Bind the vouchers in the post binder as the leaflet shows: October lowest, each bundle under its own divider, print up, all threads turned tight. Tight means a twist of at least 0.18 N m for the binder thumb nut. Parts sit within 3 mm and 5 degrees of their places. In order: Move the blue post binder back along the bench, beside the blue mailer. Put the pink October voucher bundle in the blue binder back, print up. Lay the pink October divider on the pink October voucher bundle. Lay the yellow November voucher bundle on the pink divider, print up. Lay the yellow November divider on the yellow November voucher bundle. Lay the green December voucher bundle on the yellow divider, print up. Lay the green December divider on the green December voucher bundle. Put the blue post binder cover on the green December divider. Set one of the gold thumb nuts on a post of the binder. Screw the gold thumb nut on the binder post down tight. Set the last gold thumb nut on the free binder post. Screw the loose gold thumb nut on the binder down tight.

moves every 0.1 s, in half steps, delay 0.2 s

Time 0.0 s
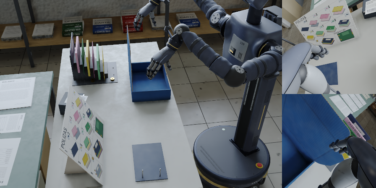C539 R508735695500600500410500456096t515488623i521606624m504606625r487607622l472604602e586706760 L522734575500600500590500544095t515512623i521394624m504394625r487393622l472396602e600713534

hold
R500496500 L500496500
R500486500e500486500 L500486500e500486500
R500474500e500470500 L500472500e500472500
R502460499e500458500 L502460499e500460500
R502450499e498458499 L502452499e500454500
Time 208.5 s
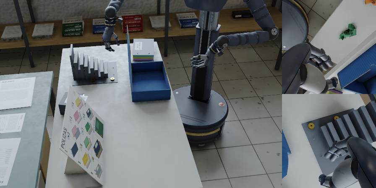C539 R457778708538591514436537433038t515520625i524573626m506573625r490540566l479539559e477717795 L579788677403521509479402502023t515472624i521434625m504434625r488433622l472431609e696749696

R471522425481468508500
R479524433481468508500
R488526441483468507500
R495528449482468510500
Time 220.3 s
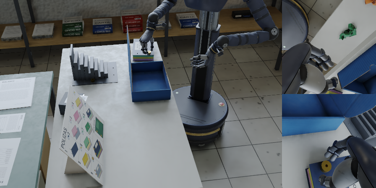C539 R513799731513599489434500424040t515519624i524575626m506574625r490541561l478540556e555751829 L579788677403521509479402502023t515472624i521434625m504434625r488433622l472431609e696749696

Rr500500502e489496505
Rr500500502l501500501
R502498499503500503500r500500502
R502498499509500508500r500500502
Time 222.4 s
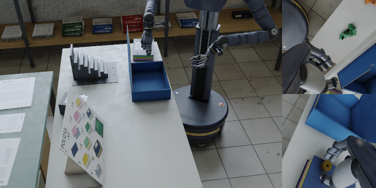C539 R513799731499600501496501400031t515524624i523570625m506572625r490540566l478539559e522740833 L579788677403521509479402502023t515472624i521434625m504434625r488433622l472431609e696749696

R494498500499398498500m500499500
R496500499499398498500e438490427
R500498500499396498500t500502500i500497500m500498500
R502496499499394498500t500506500i500493500m500495500
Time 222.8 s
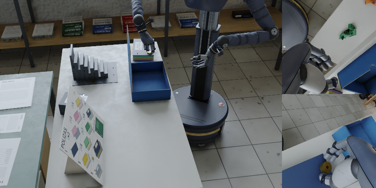C539 R513799731499600500572501431033t515523625i524570626m506571626r490540566l479539560e490724817 L579788677403521509479402502023t515472624i521434625m504434625r488433622l472431609e696749696

R502498499501396498500m500495500
R499500498501426498500t500505500i500493500m500494500
Rt500500499i500493500m500494500
R502498501500496500500m500494500
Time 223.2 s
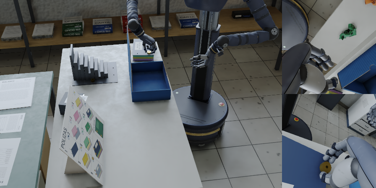C539 R513799731499600500600501491024t515527625i524565626m506567626r490540566l479539560e487730805 L579788677403521509479402502023t515472624i521434625m504434625r488433622l472431609e696749696

R501498502500504500500i500498499m500497500
R498500501500504500500t500508499i499496498m500499499r500500499l500500499
R498500499500506500500t501514498i499494498m500497498r500500497l501500497
R500500500500536500500
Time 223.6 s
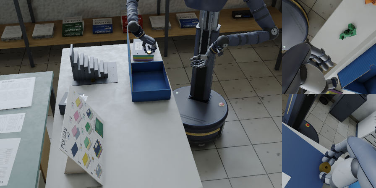C539 R514799731500600500600500503021t515525624i524561626m506562626r490540566l479539560e487731802 L579788677403521509479402502023t515472624i521434625m504434625r488433622l472431609e696749696

R500500500500576500500i499493498m500495498r500500497l501501497
R502500499500600500500t501511497i498492497r500500497l501501497e515462575
R502500499500606500500t502512496i498492497m500494497r500500497
R500500500498604501500t503514496i498492497m499493497r500500497l500500498e528470571
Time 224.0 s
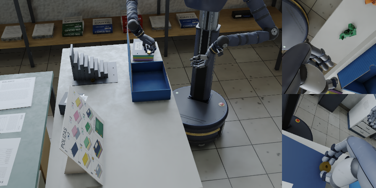C539 R513799731500600500594500466018t514529624i524561626m506563626r490540563l479539556e489726812 L579788677403521509479402502023t515472624i521434625m504434625r488433622l472431609e696749696

R502500499498602501500t504515496r500500497l500500498e563510575
R504500499498600501500i499491497l500500498e609558575
R502500501500602500500r500501497l500501498
R501500502501604502500e659590541
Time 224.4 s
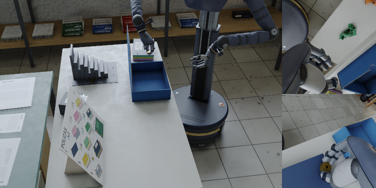C539 R513799731500600500552500415018t514528624i524560626m506562625r490540560l479540554e495724824 L579788677403521509479402502023t515472624i521434625m504434625r488433622l472431609e696749696

R502500501502606501500e645576514
R502500501502606501500r499501499l500501499e637570491
R500500500501606502500e662578463
R501500502501586502500
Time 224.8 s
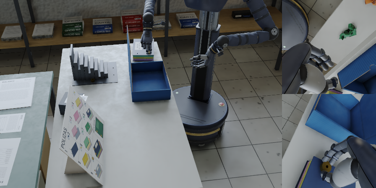C539 R513799731501600500480500402017t514529624i525561626m506563625r491541557l479541552e525741833 L579788677403521509479402502023t515472624i521434625m504434625r488433622l472431609e696749696

R502498501501544502500i497490497r500502499
R502500499502512501500
hold
hold
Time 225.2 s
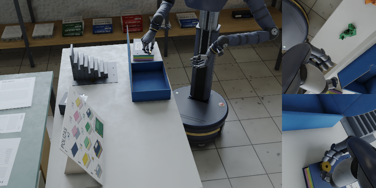C539 R513799731500600500429500430018t515529624i525561626m505562625r490542556l478542551e552753826 L579788677403521509479402502023t515472624i521434625m504434625r488433622l472431609e696749696

Rt502508498i499494498m500496498
R502500499501498502500t500501500i500499500m500499500
R502500501501496502500t500499500i500501500m500502500
R503498503500488500500t500498500i500503500m500503500
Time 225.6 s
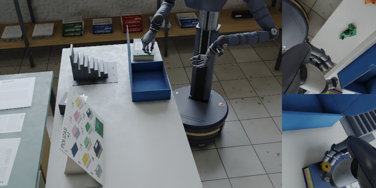C539 R513799731500600500429500430018t515529624i524561626m505562625r490543556l478542551e552753826 L579788677403521509479402502023t515472624i521434625m504434625r488433622l472431609e696749696

R502500501499454498500t500496500i500504500m500504500
R502500501499418498500t500493500i500509499m500507500r500499502l500499501e364440548
R501500502502400499500t500496500i499507499m501506499r500497503l500499503e359432533
R498500501500394500500r500497505l500499503e373436510
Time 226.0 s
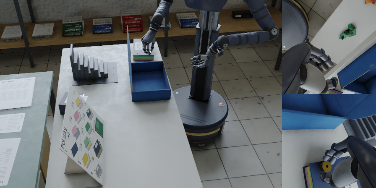C539 R514799731500600500448500415026t515525624i525565626m505567626r490543556l478542551e536746832 L579788677403521509479402502023t515472624i521434625m504434625r488433622l472431609e696749696

R499498498499392498500i499501500m501501500r500499506l501499505e369436488
R499498496498392499500r500500505e346422462
R497498497499392498500i500499500r500499503l500500503e350420439
R494498500499392498500m500499500r500500502l500500502e387448426
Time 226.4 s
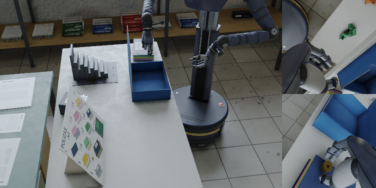C539 R514799731499600501513501401034t515522624i524572625m506572625r490540561l478540555e516736832 L579788677403521509479402502023t515472624i521434625m504434625r488433622l472431609e696749696

R496498499499392498500r500500502l500500502
R500498500499392498500t500503500i500497500m500496500l501499502
R502498499501392498500t500505500i500495500m500495500
R502498499501396498500t500505500i500495500m500495500
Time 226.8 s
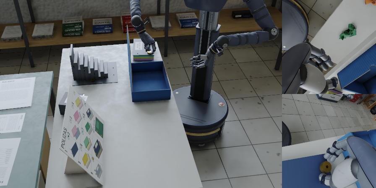C539 R514799731499600500585501448033t515522624i524571625m507571625r490540565l478540559e490727813 L579788677403521509479402502023t515472624i521434625m504434625r488433622l472431609e696749696

R499498498501432498500t500505500i500495500m500495500
Rt500499500i500495500m500495500
R500500500500498500500i500495500m500495500
R502500501500504500500i500495500m500499500
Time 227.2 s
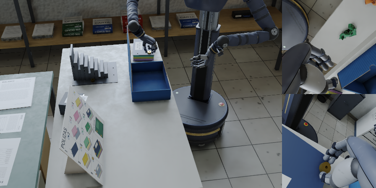C539 R514799731500600500600500504023t516527625i524564625m507564625r490540566l479539560e488732802 L579788677403521509479402502023t515472624i521434625m504434625r488433622l472431609e696749696

R500500500500506500500t500505499i500499499m500498499
R498500499500510500500t500511498i499497499m499496498r500500498l500500498
R498500499500542500500t500513497i499497498r500500497l500500497
R500500500500582500500t501511498i499495499m500495498l501500497e514472567
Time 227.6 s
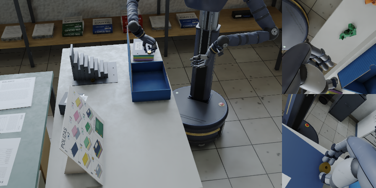C539 R514799731500600500600500502022t515525625i524561626m507562626r490540566l479539560e488732802 L579788677403521509479402502023t515472624i521434625m504434625r488433622l472431609e696749696

R502500501498602501500i499494498m500494498r500500497l501501497
R501500502498606501500t501511498r500500497
R500500500500606500500t502512497i499494498m500493497l500500498e539480574
R502500499500606500500t503514497i499494498m500492497r500500497l500500498e573518574
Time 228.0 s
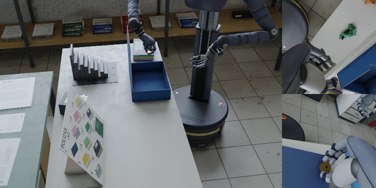C539 R514799731500600500588500453019t514528624i524561625m506562625r490540563l479539556e490727814 L579788677403521509479402502023t515472624i521434625m504434625r488433622l472431609e696749696

R504500499498604501500t503514496i499493498l500500498e622564571
R502500501499604502500t504514496r500501497l500501498e659590556
R501500504501606502500l500501498e660584530
R502500501502608501500e640570505
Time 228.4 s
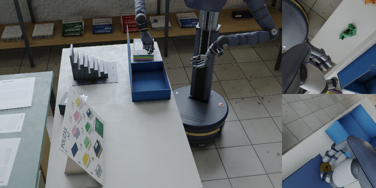C539 R514799731500600500531500405019t514528624i524561625m507562625r490540559l479540553e505730829 L579788677403521509479402502023t515472624i521434625m504434625r488433622l472431609e696749696

R502500499502606501500m499490496r499501499l500501499e644572479
R502500499501604502500
R502498499501574502500e635558448
R504498501502534501500i498492497m500492496r500502499
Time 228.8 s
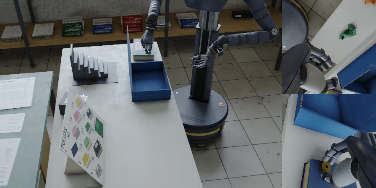C539 R514799731500600500455500411018t515529624i524562625m506563626r490541557l479541552e536746832 L579788677403521509479402502023t515472624i521434625m504434625r488433622l472431609e696749696

R502500499
R500500500500500500500t502509498i498494498m500494497
hold
Ri499495499m500495498
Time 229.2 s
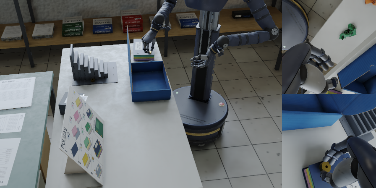C539 R514799731500600500428500431018t515528624i524561625m506562625r490543556l478541551e554753826 L579788677403521509479402502023t515472624i521434625m504434625r488433622l472431609e696749696

hold
R500498500500498500500t501504499i500498499m500497499
R500498500500496500500t500499500i500500499m500500499
R502500501500496500500t500498500i500502500m500502500
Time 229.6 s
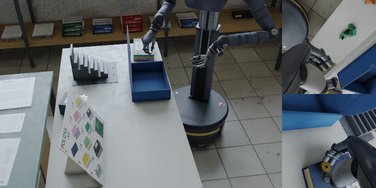C539 R514799731500600500428500430019t515528624i524562625m506562625r490543556l478541551e553753826 L579788677403521509479402502023t515472624i521434625m504434625r488433622l472431609e696749696

R505500503500494500500t500497500i500503500m500503500
R504500501499466498500t500496500i500504500m500504500
R502500501501426498500i499507500m500507500r500499502l500499502e372446548
R499500502502402499500m500506500r500499504l500499503e355434540
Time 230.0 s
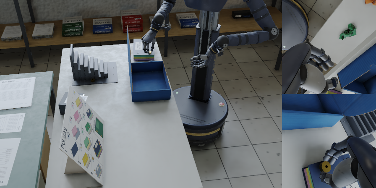C539 R514799731499600500430500428024t515526624i524564625m506565625r490543556l478541551e552752827 L579788677403521509479402502023t515472624i521434625m504434625r488433622l472431609e696749696

R497500503499394498500m500504500l501497504e365436518
R498500499499392498500i500501500m500501500r500499506l501499505e371442496 L500500500
R499498496498390499500m500499500e353428470
R499498496498390499500r500499504l500500503e346418447
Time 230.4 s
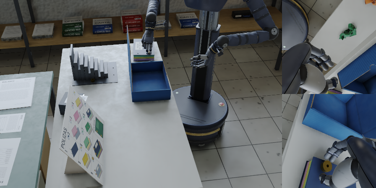C539 R515799732500600501487501401034t515522624i523571625m506572625r490542559l478540554e525741834 L579788677403521509479402502023t515472624i521434625m504434625r488433622l472431609e696749696

R496498499499392498500t500501500r500500502e371438429
R494498500499392498500r500500502l500500502
R498498501499392498500m500499500
R500498500499392498500t500505500i500495500m500495500r500499501
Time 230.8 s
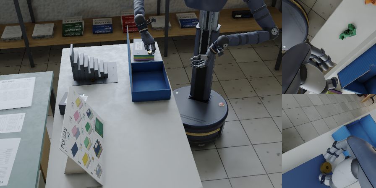C539 R515799731499600501563501422034t515522624i523571625m506571625r490541565l479539558e496727823 L579788677403521509479402502023t515472624i521434625m504434625r488433622l472431609e696749696

R502498499501392498500m500495500
R499498498501420498500t499505500i500495500m500495500
R498498499500464500500t499500500i500495500m500495500
R500500500i500495500m500495500
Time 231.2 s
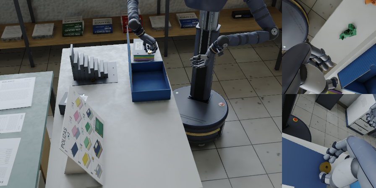C539 R515799732499600500599500490027t516526625i523567625m506567625r490540566l479539560e488730806 L579788677403521509479402502023t515472624i521434625m504434625r488433622l472431609e696749696

R502500501500502500500i500495500m500495500
R500500500502506499500i500495500m500500499
R498500501502506499500t500505499i500499499m500498499
R498500499500522500500t501510498i499497499m500496498r500501498l500500498
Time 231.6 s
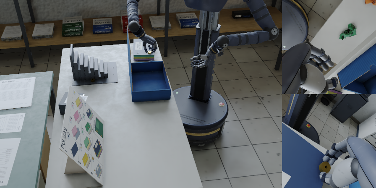C539 R515799731500600499600500505022t515525625i523562626m506562626r490540566l479539560e488732802 L579788677403521509479402502023t515472624i521434625m504434625r488433622l472431609e696749696

R500500500498548501500t501512497i499496498m500494498r500500497l501500497e508486541
R500500500498566501500t501510498i499495498r500500497
R500500500500572500500i499494498r500500497l501501497
R500500500500572500500t502511498m499493498r500500497
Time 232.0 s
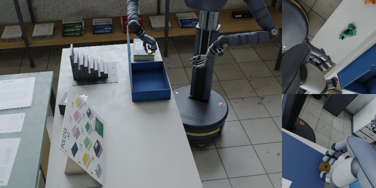C539 R514799731500600500599500486019t515528624i524562625m507562625r490540564l479539558e489730807 L579788677403521509479402502023t515472624i521434625m504434625r488433622l472431609e696749696

R500500500500572500500t502513497i499494498m499493497r500500497l500500498
R500500500500572500500t503514496i499493498m499492497r500500497l500500498e527484553
R501500502498572501500l500500498
R502500501498572501500r500501497l500501498e558518551
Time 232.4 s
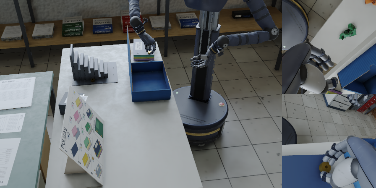C539 R514799731500600500578500438018t514528624i523561625m506561625r490540561l479540555e491725818 L579788677403521509479402502023t515472624i521434625m504434625r488433622l472431609e696749696

R502500501500570500500l500501498
R502500501500572500500e610564544
R502500501501572502500t502513497r499501499l500501498
R502500501502572501500
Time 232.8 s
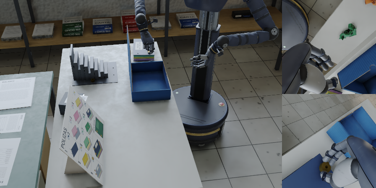C539 R514799731500600500536500407018t515528624i524561625m506561625r490541558l479541552e502728829 L579788677403521509479402502023t515472624i521434625m504434625r488433622l472431609e696749696

R502500501502572501500
R502500501500572500500r500502499
R502500501500572500500
R502500501502572501500e641548448
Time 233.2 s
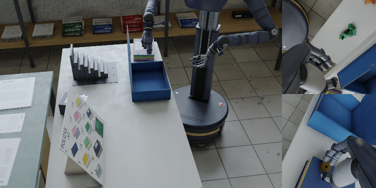C539 R514799731500600500484500401018t515529624i524562625m506562625r490542557l478542551e531744833 L579788677403521509479402502023t515472624i521434625m504434625r488433622l472431609e696749696

R504500501502572501500e606534449
R504500501502554499500e558518465
R502500499500526500500
R502500499
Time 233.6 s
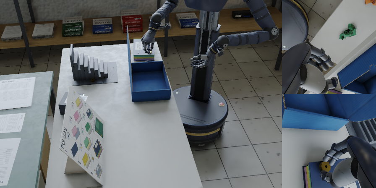C539 R514799731500600500432500427018t515529624i524562625m506562626r490543556l478542550e561754824 L579788677403521509479402502023t515472624i521434625m504434625r488433622l472431609e696749696

Rt500510497i499493498
Rt500508498i499494498m500494497
R502500499502498499500t500504499i499497499m500497499e487500504
R502500499502496499500t501500500i500501500m500501500e474498510
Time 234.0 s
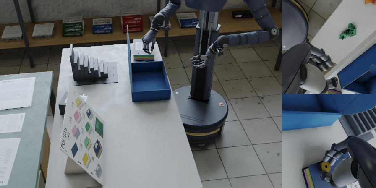C539 R514799731500600500427500431018t515529624i524562625m506562625r490543556l478542550e563754823 L579788677403521509479402502023t515472624i521434625m504434625r488433622l472431609e696749696

R502500501500494500500t500499500i500502500m500502500e471496513
R504502501500494500500t500498500i500503500m500503500e473492515
R504502501500470500500t500496500i500503500m500503500e429476534
R502502501501430498500t500495500i500507500m500507500r500498502l500499502e384456550
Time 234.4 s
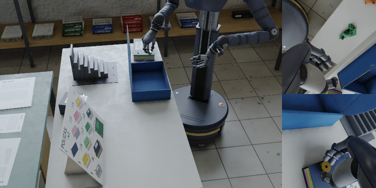C539 R514799732500600501429500429022t515527624i524564625m506564626r490543556l478542550e557754825 L579788677403521509479402502023t515472624i521434625m504434625r488433622l472431609e696749696

R499502502501402498500i500505500m501507499r500497504l500499503e371448544
R498500501499394498500r500498507l501498506e377450523
R498498499498392499500i500501500m501501500l500499504e373452503
R499496496498390499500m500499500r500500503e348436482
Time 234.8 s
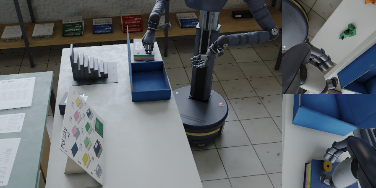C539 R515800732500600502466502406032t515523624i524570625m506570625r490541558l478541552e538746832 L579788677403521509479402502023t515472624i521434625m504434625r488433622l472431609e696749696

R499496496498390499500r500500502l500500502e337426460
R498498499499392498500r500500502
R496500499499392498500r500500502e399468424
R498498499499390498500r500500502l501500502
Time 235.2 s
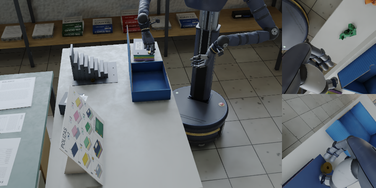C539 R515799732499600501544501410034t515522624i524571625m506571625r490541563l478540556e508734829 L579788677403521509479402502023t515472624i521434625m504434625r488433622l472431609e696749696

R502498499499390498500t500505500i500495500m500495500l501499502
R500498500499390498500
R499498498499416498500t500505500i500494500m500495500
R499498496500460500500t500501500i500494500m500495500
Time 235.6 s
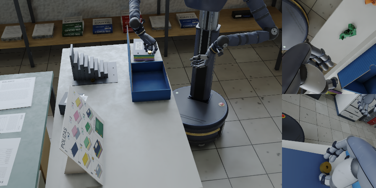C539 R515800732499600500598501479029t515524624i524568626m506569625r490541566l479539559e490732807 L579788677403521509479402502023t515472624i521434625m504434625r488433622l472431609e696749696

R501500498502492499500t500499500i500494500m500495500
R502498501502502499500i500494500m500495500
R500498500500504500500i500500499m500495500
R500500500500506500500t500502500i499499500m500499500
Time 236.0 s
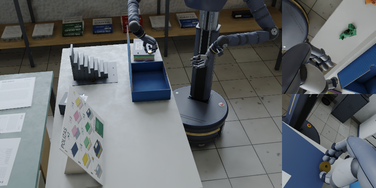C539 R515799732499600500600501506022t515526625i524563626m506563625r490541566l479539560e489734803 L579788677403521509479402502023t515472624i521434625m504434625r488433622l472431609e696749696

R499500498500520500500t500508499i499496499m500498499r500500499l500500499
R498500501500546500500t501512497i499493498m500496497r500500497l500500497e510490539
R498500501500566500500t501510498i499494498m500496498l501500497
R500500500498572501500t502510498i499493498m500495498r500500497
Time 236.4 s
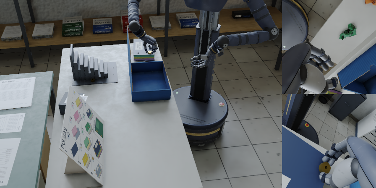C539 R515799731499600500600501499021t515525625i524561626m506562626r490540566l479539559e490733804 L579788677403521509479402502023t515472624i521434625m504434625r488433622l472431609e696749696

R500500500498572501500t503510498m499494498r500500497l501501497
R500500500500572500500t503512497i499492498
R500500500501572502500t504514496i498492497m500493497r500500497l500500498e537494553
R501500502501572502500r500500497l500500498
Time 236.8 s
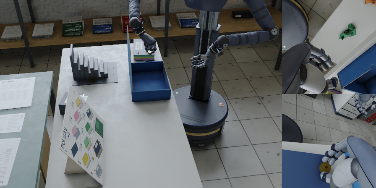C539 R515799731500600500587500450019t514527624i524560626m506562625r490540562l479539556e493729816 L579788677403521509479402502023t515472624i521434625m504434625r488433622l472431609e696749696

R502500501498572501500l500500498
R502500501498572501500i498491497r500501497l500501498e586538547
R502500501500572500500
R502500501501572502500
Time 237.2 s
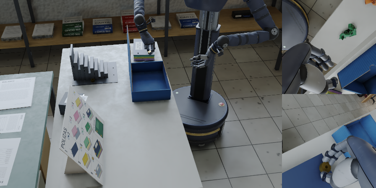C539 R515799731500600500544500410018t514528624i524560625m507561625r490540559l479540553e507732829 L579788677403521509479402502023t515472624i521434625m504434625r488433622l472431609e696749696

R502500501501572502500e643568510
R503500503500572500500r499501499l500501499
R503500503502572499500
R504500501502572501500
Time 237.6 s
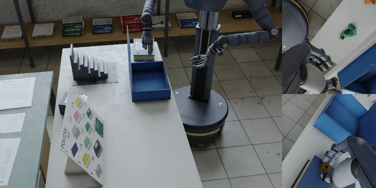C539 R514799731500600500492500400018t514528624i524561625m507562625r490541557l479540552e535745833 L579788677403521509479402502023t515472624i521434625m504434625r488433622l472431609e696749696

R504500501502572501500e625540451
R504500501502572499500t505513497r500501499l500501500e587526457
R502500499500556500500e553516467
R502498499501528502500
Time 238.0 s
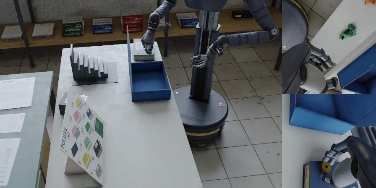C539 R515799732500600501448501415018t514528624i524561626m507562625r490542556l478541551e557753826 L579788677403521509479402502023t515472624i521434625m504434625r488433622l472431609e696749696

hold
hold
Rt503511497i498491497m499495498
Rt501506499i499496499m500497499e490498503
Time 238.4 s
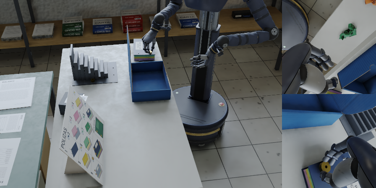C539 R514799732500600501428500431018t516528624i524561626m507561625r490543556l478542551e565755822 L579788677403521509479402502023t515472624i521434625m504434625r488433622l472431609e696749696

Rt501500500i501500500m501500500e480496510
R504500499498498499500t500499500i500502500m501501500
R506500500498496499500t501497500i500503500m500503500e476492516
R507500502500472500500t500496500i499504500m500504500
